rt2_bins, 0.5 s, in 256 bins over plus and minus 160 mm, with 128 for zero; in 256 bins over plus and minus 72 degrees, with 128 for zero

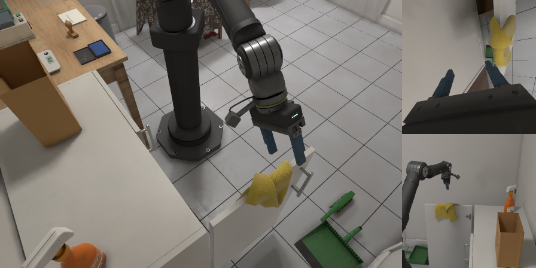R 742 431 980, 38 38 -84, -60 -59 -54, 75. Camera 1087 315 1490, -59 -13 -80, -16 99 -4

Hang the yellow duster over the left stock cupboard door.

1 128 128 128 128 128 128 81
